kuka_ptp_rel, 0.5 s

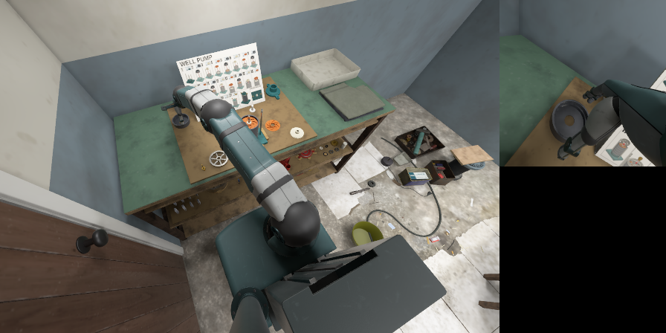R joints -11 72 47 23 17, 825 179 71, 0 18 -98, 100 -4 0, 96, tips 15 -12 123, 21 106 124, 4 106 125. Torso joints 692. Base. Head -24 60. Camera 2 146 797, 46 -21 -86, -41 -91 0

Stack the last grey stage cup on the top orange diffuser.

PTP_REL {A1 -0.21, A2 4.18, A3 -7.58, A4 3.73, A5 -0.87}
